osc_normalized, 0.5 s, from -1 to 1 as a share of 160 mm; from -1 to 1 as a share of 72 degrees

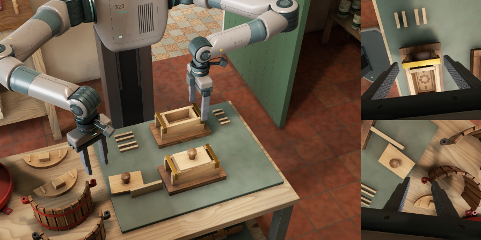R 678 -305 172, 0 0 -100, 39 -92 0, 50. L 476 125 112, 0 -1 -100, 100 -1 0, 105. Base. Camera 1673 -408 1247, -69 26 -68, 36 93 0

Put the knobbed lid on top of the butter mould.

[-0.077, 0.398, -0.278, 0.000, 0.000, 0.000, 0.22, -0.088, 0.473, 0.240, 0.000, 0.000, 0.000, -0.65, 0.000, 0.000, 0.000]
